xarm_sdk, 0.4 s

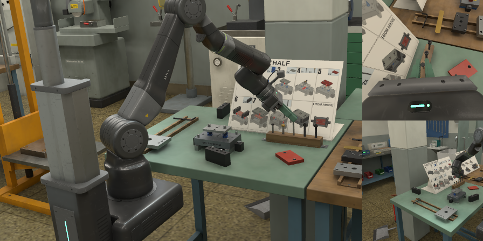R 600 -331 101, 26 -65 -72, -92 -38 0, 11. Base. Camera -932 -913 652, 78 54 -31, 55 -83 -8
arm.set_servo_cartesian([600.4, -331.4, 100.8, 179.7, -44.3, -67.4])
arm.set_gripper_position(82)
base.move(0.0, 0.0, 0.0)

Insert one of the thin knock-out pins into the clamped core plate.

arm.set_servo_cartesian([580.8, -302.3, 145.5, 179.5, -44.0, -66.5])
arm.set_gripper_position(0)
base.move(0.1, 0.1, 0.0)
